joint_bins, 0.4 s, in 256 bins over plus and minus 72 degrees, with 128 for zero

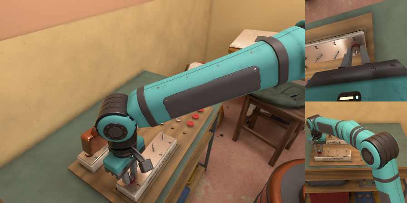R joints -20 23 88 0 69 36, 819 270 796, 0 0 -100, 28 96 0, 25. Camera 646 530 1279, 27 -76 -59, -95 -30 -4

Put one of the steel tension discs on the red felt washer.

128 128 129 128 127 128 0
